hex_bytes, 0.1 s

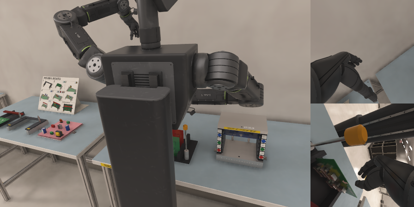R -4 549 885, -49 83 28, -38 9 -92, 14, tips 12 26 105, 18 53 105, 4 53 106, -10 53 102, -23 56 92. L -124 122 1230, 0 100 0, -36 0 -93, 81, tips 13 10 103, 18 -89 104, 3 -89 105, -11 -90 102, -24 -88 86. Base. Camera 1559, -4 40 91, 100 9 0

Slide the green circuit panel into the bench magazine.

7F97D68197D181F823D44800800800800800800800800800800800800800800800800800800800800800000800800800800800800800800800800800800800800800800800800
